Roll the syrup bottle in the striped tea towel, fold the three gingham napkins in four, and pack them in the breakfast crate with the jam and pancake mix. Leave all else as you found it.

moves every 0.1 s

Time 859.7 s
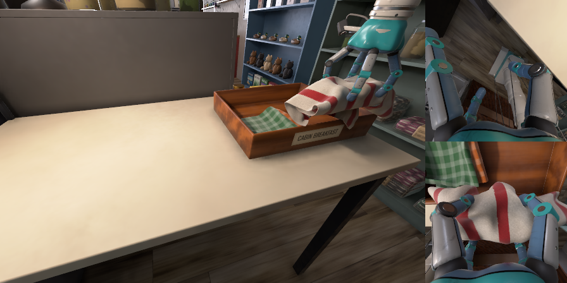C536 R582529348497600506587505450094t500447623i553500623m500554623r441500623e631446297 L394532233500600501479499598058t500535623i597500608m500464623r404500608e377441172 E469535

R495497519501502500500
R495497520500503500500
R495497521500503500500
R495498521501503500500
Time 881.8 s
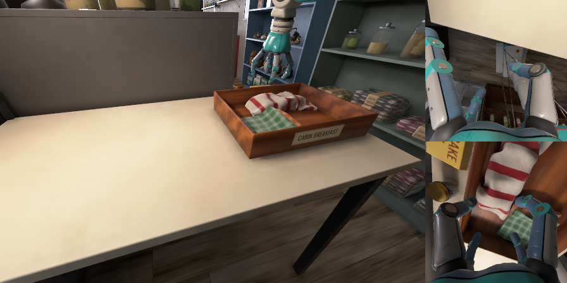C536 R550536399497599511486510402084t500451623i549500623m500548623r452500623e591476331 L422519256500600500526500597058t500535623i597500608m500464623r404500608e382432203 E469535

R493497497499516502500 L514492509500507500500
R493498497499516501500 L513492509500507500500e508494514
R493498497500516501500 L513493510500506500500
R493498498500516502500 L513493510500506500500
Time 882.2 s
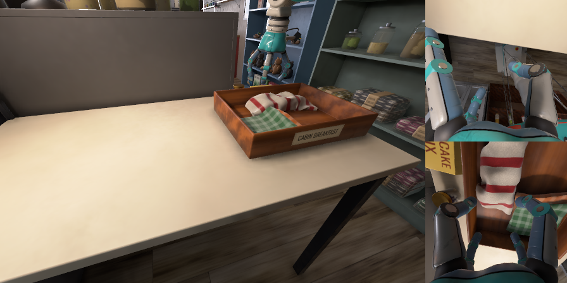C536 R547535398498599511462509408084t500451623i549500623m500548623r452500623e589476332 L427516260500600500535500594058t500535623i597500608m500464623r404500608e385430209 E469535

R494498498499514502500 L513493509500506500500
R496498498499509501500 L508495505
hold
R500498499
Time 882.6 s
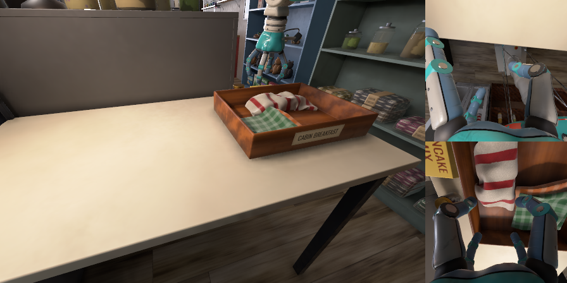C536 R546535398497599510452508413084t500451623i549500623m500548623r452500623e588476332 L430515262500600500539500592058t500535623i597500608m500464623r404500608e387429213 E469535

hold
hold
R499499499 B501500499
R499498498 L501499500500501500500 B502500497
R498498497500499500500 L502499502 B503500494
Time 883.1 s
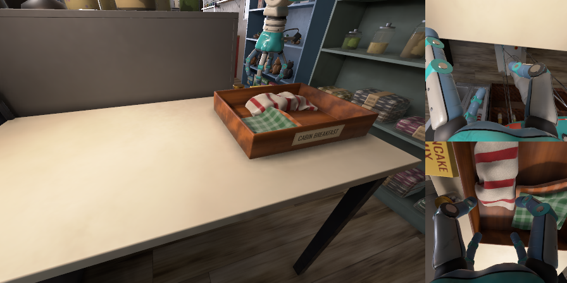C536 R545535398497599510452508412084t500451623i549500623m500548623r452500623e588476332 L430515263500600500540500592058t500535623i597500608m500464623r404500608e387429213 E469535

R499499495 L503499503500501500500 B505500490
R500499494 L503498503501502500500 B507500487
R498498494500499501500 L503498503 B508499485
R494498494500498501500 L503499503500501500500 B509499484
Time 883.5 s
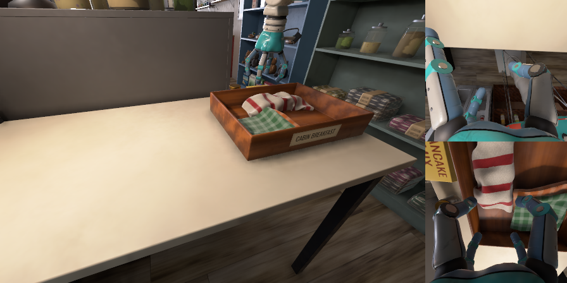C536 R544535396497599510453508412084t500451623i549500623m500548623r452500623e589476332 L431515264500600500542500591058t500535623i597500608m500464623r404500608e387430214 E469535

R490499494500497500500 L503499502 B510498484
R487499493500496500500 L503499502 B511497483
R485499492500496500500 L503499501 B512496482
R483499492500496500500 L503499501 B513495483
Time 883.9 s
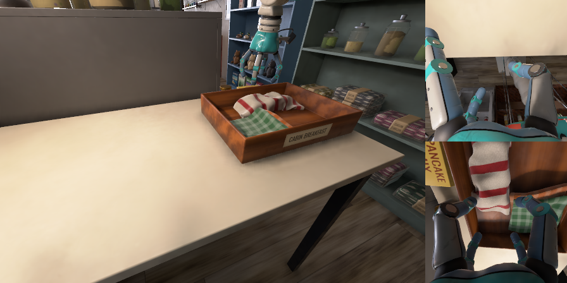C536 R539535393496599510458508410084t500451623i549500623m500548623r452500623e588476332 L432515265500600500542500591058t500535623i597500608m500464623r404500608e388430216 E469535

R481499493500496500500 B513494484
R479499493500496500500 L501499500 B514493485
R478498491500495500500 L501498499 B514493484
R479498490500495500500 L502498500 B514492487
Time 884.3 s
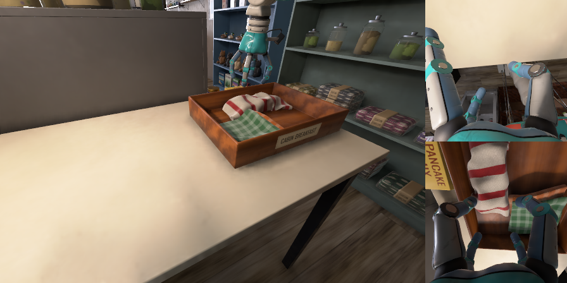C536 R530535390496599510464508407084t500451623i549500623m500548623r452500623e584477333 L432515266500600500542500591058t500535623i597500608m500464623r404500608e388430216 E469535

R477499490500494500500 L502498499 B514491487
R478498490500495500500 B514490488
R478498489500495500500 L501499499 B513489490
R478498490500495500500 L501499499500499500500 B513488492
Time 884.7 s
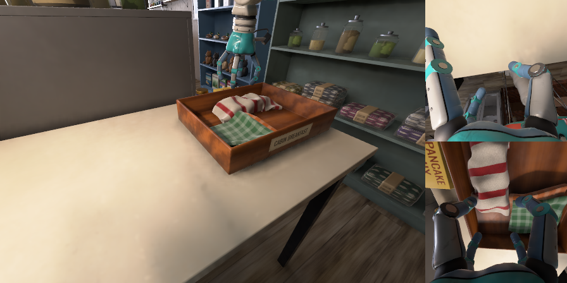C536 R521535386495599509471508404084t500451623i549500623m500548623r452500623e579477334 L433515266500600500542500591058t500535623i597500608m500464623r404500608e389430216 E469535

R479499489500495500500 L502499497 B513487492
R482499490500495500500 B512486495
R481499490500495500500 L501499498500499500500 B511485497
R483497490500496500500 B510485497
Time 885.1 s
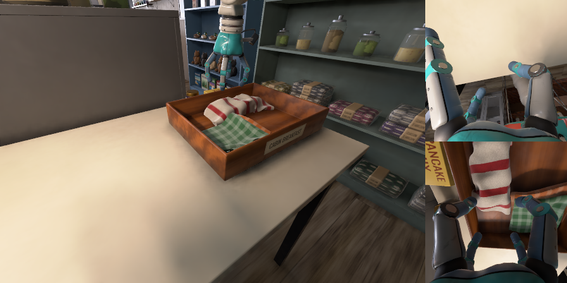C536 R512535381495599509479508403084t500451623i549500623m500548623r452500623e574478334 L433515265500600500541500591058t500535623i597500608m500464623r404500608e389429216 E469535

R486498491500497501500 B509484498
R489498492500497501500 B509484497
R492499493500497500500 L502498499 B508483497
R492499494 B506483500
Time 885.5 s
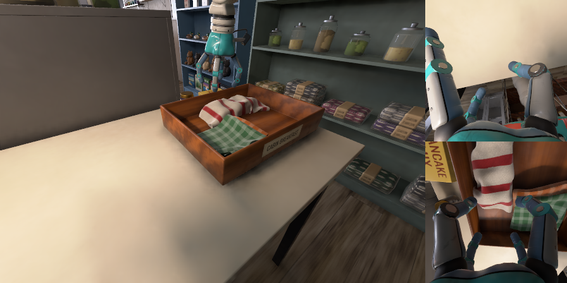C536 R506535378494599509483507402084t500451623i549500623m500548623r452500623e571478334 L433515265500600500540500591058t500535623i597500608m500464623r404500608e389429216 E469535

R492498494500498500500 L501498498500499500500 B505482500
R496497496 B504482499
hold
L501499499
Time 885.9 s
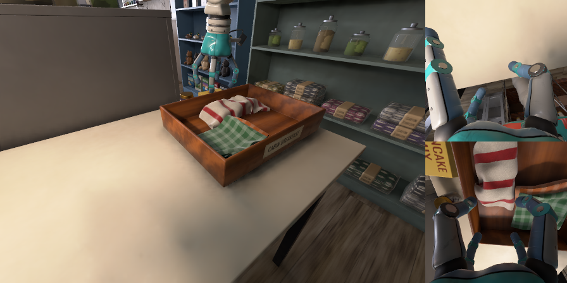C536 R504535377494599508485507401084t500451623i549500623m500548623r452500623e570478334 L433515265500600499540500592058t500535623i597500608m500464623r404500608e389429216 E469535

R502498498
R504498498 B502482501
R505499500 L500499499 B502482503
R504499501500501500500 L499499499 B501482505
